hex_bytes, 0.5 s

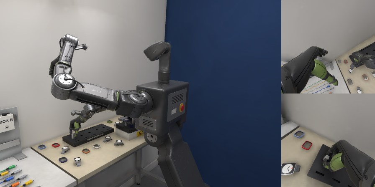R -429 599 1284, -16 97 -17, -76 -1 65, 14, tips 15 27 124, 15 67 126, 7 44 71, -10 41 61, -22 40 57. L -423 195 1145, 0 100 0, 80 0 -60, 96, tips 15 12 123, 21 -106 124, 4 -106 125, -13 -107 122, -28 -104 102. Base. Camera 657, 1 23 97, 100 -3 0

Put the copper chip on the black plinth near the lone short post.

81E7F7781800800800D988008008008008008007F87FC8208008018227FA7FE810800800800800800800000800800800800800800800800800800800800800800800800800800
